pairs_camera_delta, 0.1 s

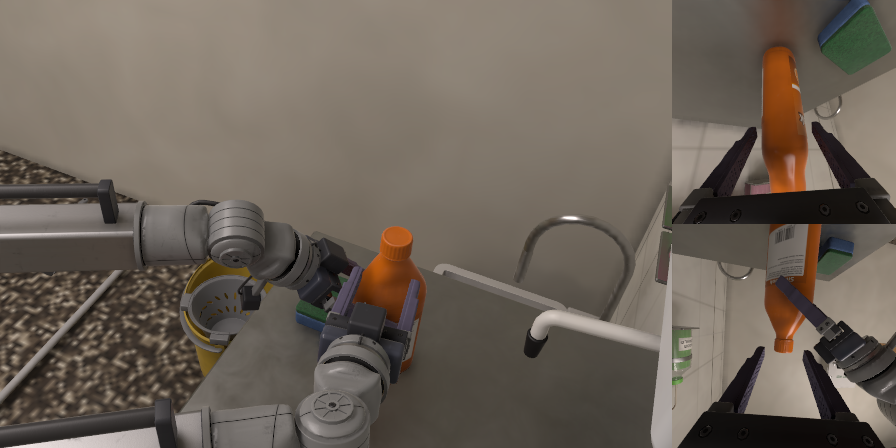R 55 69 760, 25 -46 85, -96 -21 16, 56. L 54 103 883, 69 39 61, -26 -65 71, 80. Camera 793, 5 -75 -66

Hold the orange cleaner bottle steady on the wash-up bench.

R: position x=+0 y=+0 z=+0 | L: position x=+0 y=+1 z=+0 rotation rx=+0.0 ry=+0.1 rz=+0.0 grip=-40
